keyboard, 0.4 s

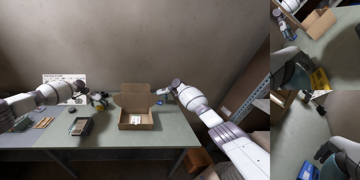R 248 590 717, 2 98 17, -94 -4 32, 88, tips 21 3 153, 30 112 155, 6 112 154. L -332 590 639, 5 99 16, -100 3 8, 111, tips 21 8 153, 29 -123 155, 6 -123 155. Base. Head 0 33. Camera 623, 0 54 84, 100 0 0

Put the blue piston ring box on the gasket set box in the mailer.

R> f14 w1 L> f13
